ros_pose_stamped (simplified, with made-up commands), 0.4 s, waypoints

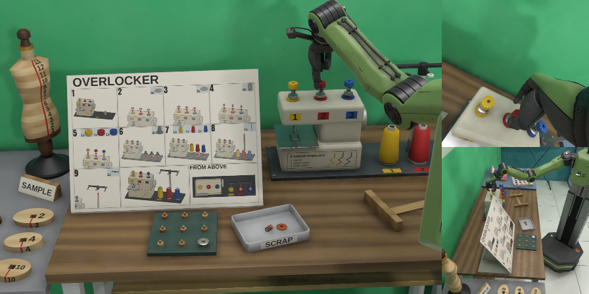R 617 -537 246, 0 0 -100, 50 -86 0, 20, tips 12 20 125, 15 68 125, 7 43 74, -10 40 66. Base. Camera -72 757 856, 54 -69 -48, -80 -60 -3
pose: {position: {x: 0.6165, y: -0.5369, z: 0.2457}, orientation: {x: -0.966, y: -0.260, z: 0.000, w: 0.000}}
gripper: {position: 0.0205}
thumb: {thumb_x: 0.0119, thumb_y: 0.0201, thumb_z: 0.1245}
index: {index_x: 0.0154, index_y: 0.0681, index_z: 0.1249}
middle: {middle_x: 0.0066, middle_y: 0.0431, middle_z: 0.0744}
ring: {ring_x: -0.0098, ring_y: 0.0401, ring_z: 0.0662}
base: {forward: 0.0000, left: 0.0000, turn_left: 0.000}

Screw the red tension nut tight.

pose: {position: {x: 0.5811, y: -0.5374, z: 0.2430}, orientation: {x: -0.981, y: -0.192, z: 0.001, w: -0.001}}
gripper: {position: 0.0167}
thumb: {thumb_x: 0.0154, thumb_y: 0.0244, thumb_z: 0.1243}
index: {index_x: 0.0152, index_y: 0.0684, index_z: 0.1248}
middle: {middle_x: 0.0066, middle_y: 0.0431, middle_z: 0.0745}
ring: {ring_x: -0.0098, ring_y: 0.0401, ring_z: 0.0663}
base: {forward: 0.0002, left: 0.0000, turn_left: 0.001}
